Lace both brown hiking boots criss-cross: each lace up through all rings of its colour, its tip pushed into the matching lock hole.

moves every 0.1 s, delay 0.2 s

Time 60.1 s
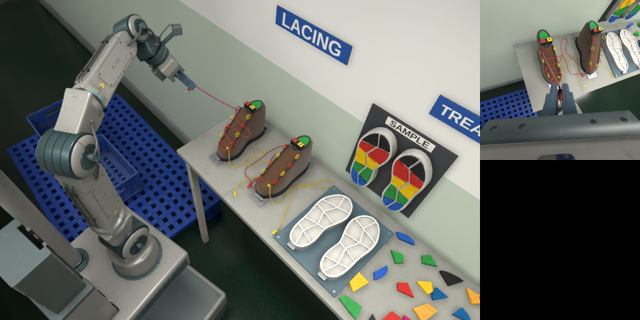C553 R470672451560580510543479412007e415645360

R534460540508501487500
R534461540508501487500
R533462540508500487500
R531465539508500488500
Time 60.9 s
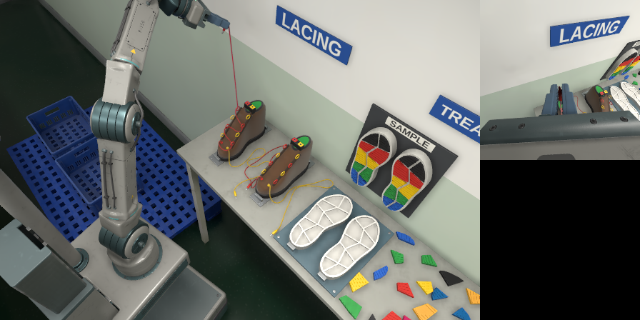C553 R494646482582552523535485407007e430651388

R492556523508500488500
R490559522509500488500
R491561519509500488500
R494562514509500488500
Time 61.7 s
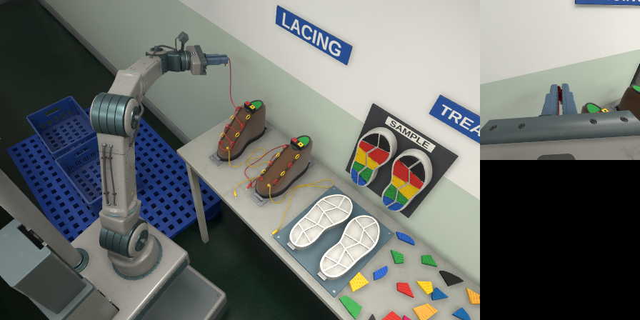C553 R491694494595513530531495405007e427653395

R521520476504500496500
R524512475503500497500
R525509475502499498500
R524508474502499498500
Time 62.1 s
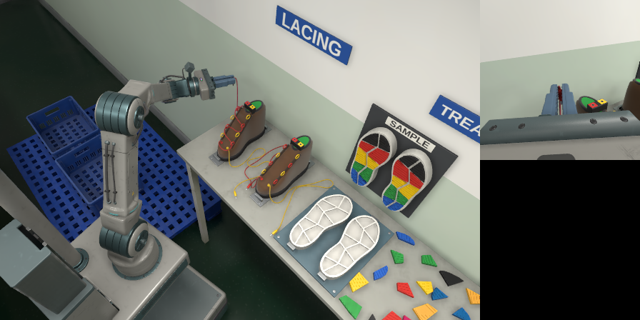C553 R499705485595503531531498405007e429653394

R522507477502499498500
R518506481
R511504488
hold
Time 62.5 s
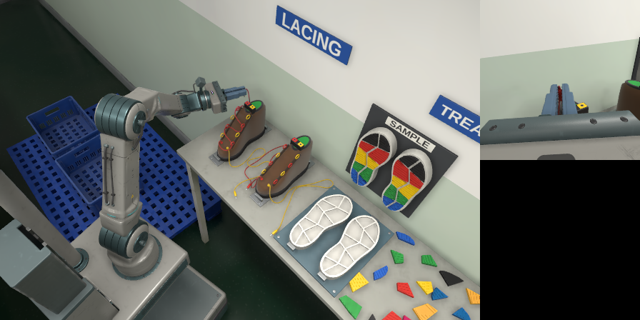C553 R508708475594500533533500406007e431652390

hold
hold
hold
hold
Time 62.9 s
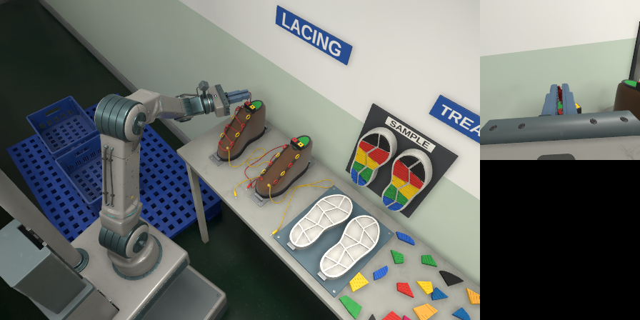C553 R509709474595500533533500405007e431652390

R500501500
R500503500
R501505499501500500500
R501506499
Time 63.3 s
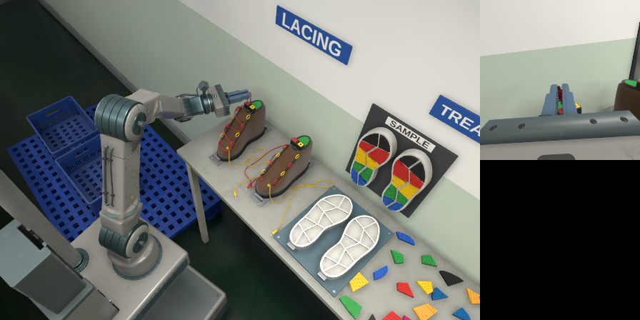C553 R509709474595500533533500405007e432652390

R501506499
R500505499
R500505499
R500505500
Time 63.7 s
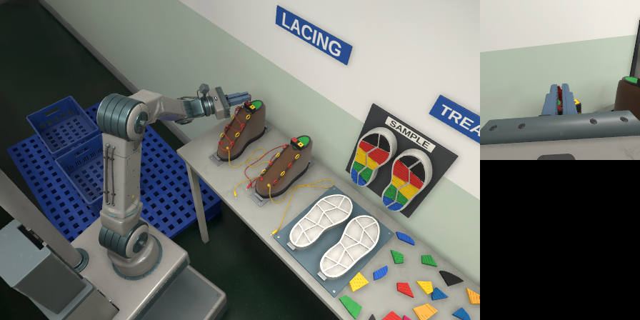C553 R509712474594500533533501406007e432653391

R501506500
R501507500
R501508500
R501508500
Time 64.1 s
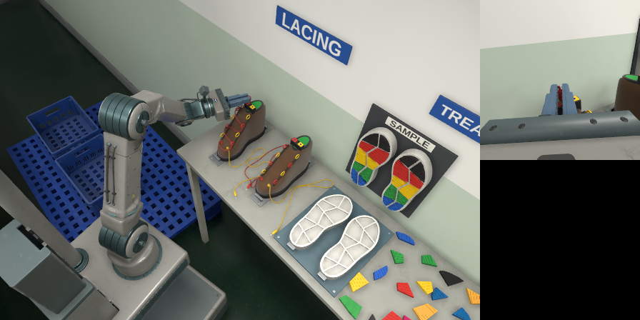C553 R509713474594499533533501406007e433653392

R501508500
R501508500
R501501500500500500500
R501501500499500502500
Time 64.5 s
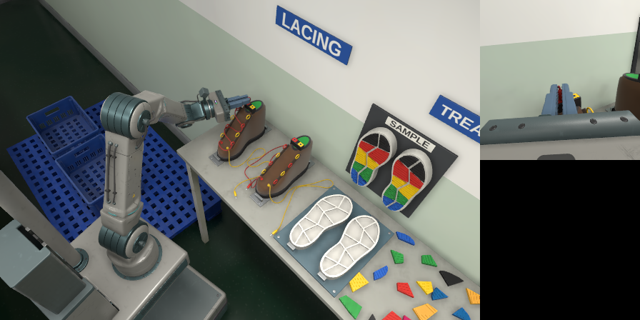C553 R509714474594498533533501406007e434654394

hold
hold
R501501500500500500500
hold
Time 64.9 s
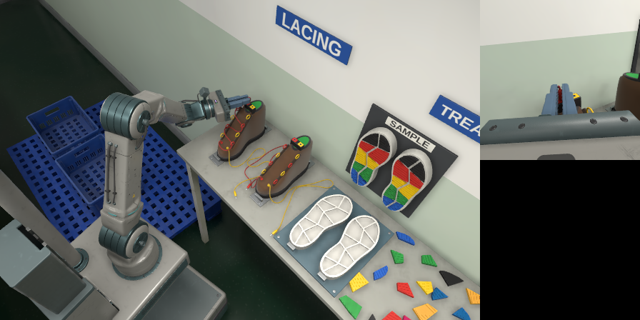C553 R509714474594499533533501406007e433654393

R501501499500500500510
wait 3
R499499500
R490497496
R479493492
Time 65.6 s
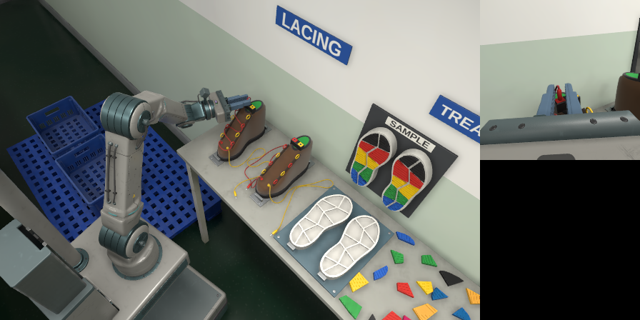C553 R510715473594499533533501406017e433654393

R475487491
R478483492
R487487494
hold
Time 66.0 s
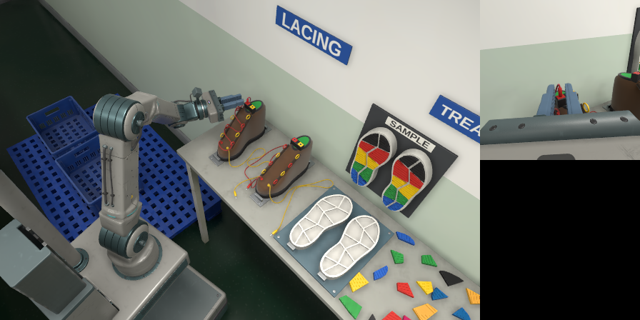C553 R501711471594499533533501406017e428650387

R500500500
hold
R498500500499500501500
R490501496491501505500
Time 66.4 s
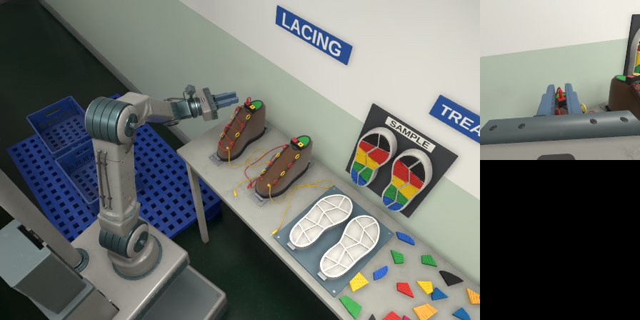C553 R499708470594499533533501406017e427650385

R479501490480502510500
R471503481470502515500
R469509474464501519500
R477516467461499522500
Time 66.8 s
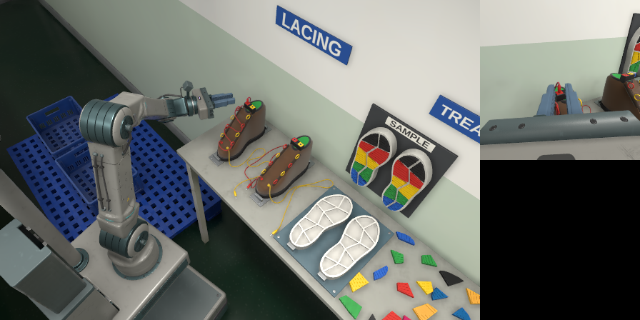C553 R493709467594515530532486406017e423647377

R489523461461497524500
R502527459464494524500
R509528459467490525500
R512528459471487526500
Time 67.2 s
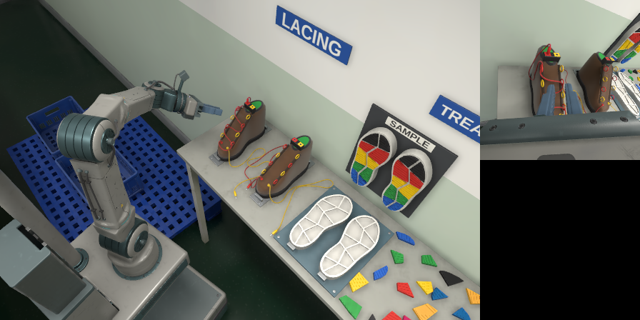C553 R485716453581557513546451425017e419645366

R512528459474484526500
R511529460478481527500
R511529460481478527500
R511528460486475527500
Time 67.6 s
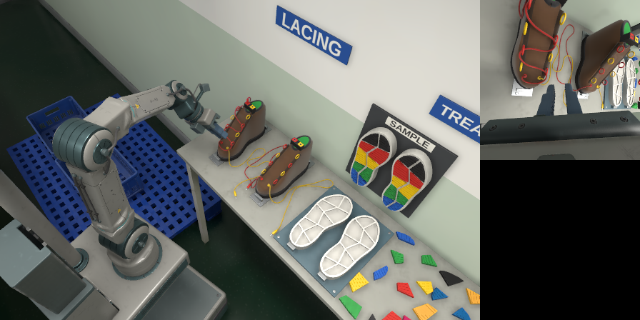C553 R489728435553585498577451459017e420645363

R511528460490472527500
R511528461495470526500
R510529465499470524500
R506529476501479516500
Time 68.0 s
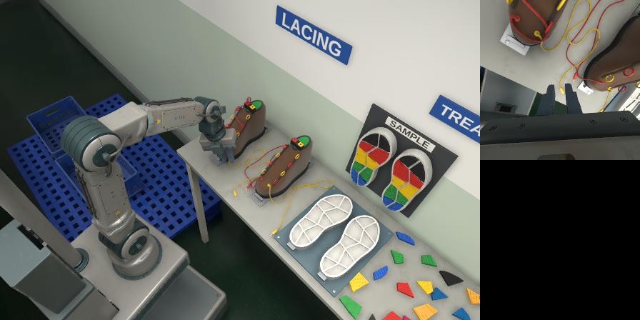C553 R494740418517598495598483499017e426646365

R503527488502490506500
R500517495502497501500
R500506498
hold
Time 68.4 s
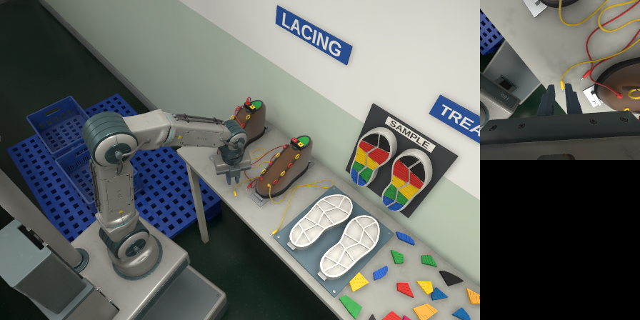C553 R496751409499600499597501523017e432647369

hold
hold
R502513501
R504525503
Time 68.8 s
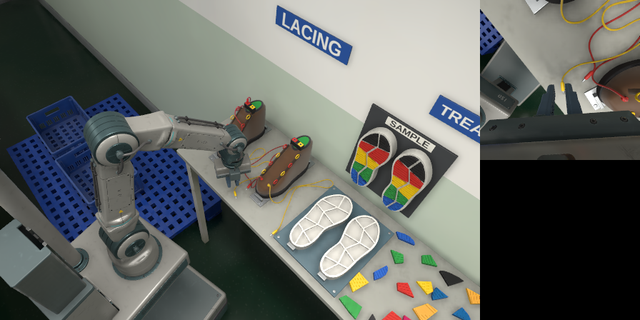C553 R496752409499600500597501524017e432647369

R503527502500501500500
R501519500
R499510499
hold
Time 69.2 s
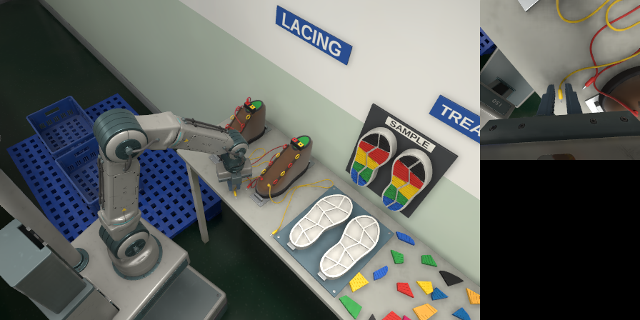C553 R497761409499600500597501523017e437648373

hold
hold
R501500501500500500483
hold
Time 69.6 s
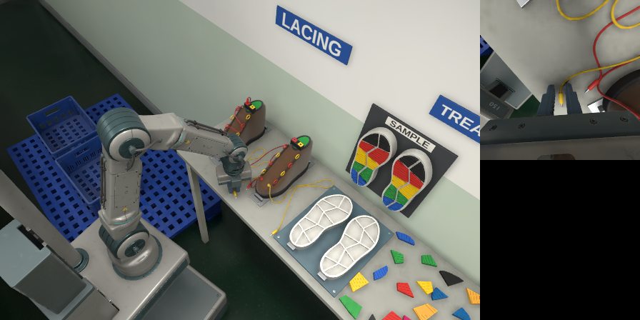C553 R497763409499600500597501523017e437649374

hold
hold
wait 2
R500487499497505497500
R500471499494511494500
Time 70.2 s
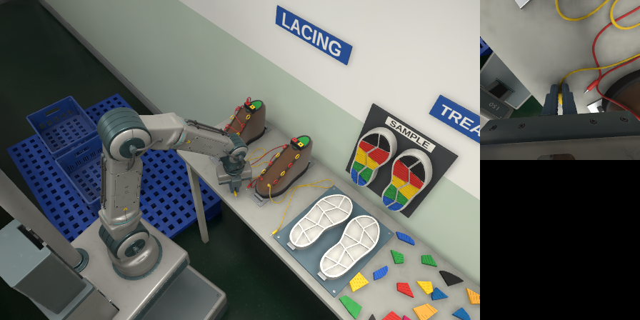C553 R497763409499600500597501523007e437649374

R498453500487519491500
R496443501482526488500
R493437503484524486500
R490436503490519486500
